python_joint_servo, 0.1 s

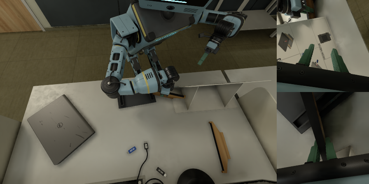R joints 114 44 -77 121 85 -99 29, 449 -181 37, -2 -2 -100, -72 70 0, 15. L joints 124 50 -69 130 93 -67 103, 444 77 184, 23 -60 -77, -27 72 -64, 45. Torso joints 256. Base. Camera 692 -533 774, -40 26 -88, 52 85 2
right.servo_j([1.988, 0.773, -1.345, 2.104, 1.487, -1.734, 0.509])
right.gripper.move(0.015)
left.servo_j([2.165, 0.870, -1.201, 2.273, 1.627, -1.170, 1.800])
left.gripper.move(0.045)
torso.move(0.256)
base.move(0.000, 0.000, 0.000)

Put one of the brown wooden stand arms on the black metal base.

right.servo_j([2.023, 0.773, -1.343, 2.104, 1.522, -1.745, 0.514])
right.gripper.move(0.000)
left.servo_j([2.165, 0.871, -1.201, 2.274, 1.628, -1.170, 1.800])
